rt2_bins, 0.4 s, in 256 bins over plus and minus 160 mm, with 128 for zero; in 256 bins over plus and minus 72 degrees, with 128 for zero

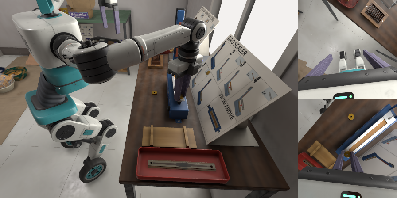R 309 -596 96, 0 0 -100, 100 -8 0, 26. L 373 6 210, 0 0 -100, 0 -100 0, 128. Base. Camera -115 -870 504, 51 55 -66, 74 -67 1

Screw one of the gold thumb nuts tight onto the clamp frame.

0 128 127 128 128 128 40 223 128 128 128 128 128 128 0 128 128 128
